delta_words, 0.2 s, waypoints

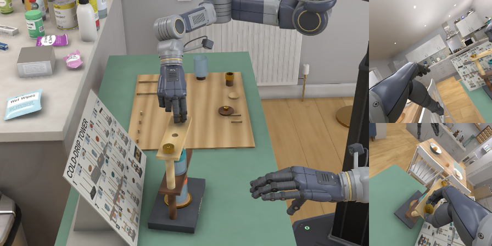R -38 743 1192, 0 100 4, 4 4 -100, 21, tips 15 29 124, 24 65 125, 6 65 125, -10 40 60, -21 40 54. L 166 723 817, -71 69 12, 70 71 9, 96, tips 15 12 123, 21 -106 124, 4 -106 125, -13 -107 122, -28 -104 102. Base. Camera 1013, -2 54 84, 100 3 0

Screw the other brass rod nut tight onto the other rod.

R up 1 cw 40 close 15t504522493i498489497m500488495r500501497l500501498 L right 1 down 1 B500500500
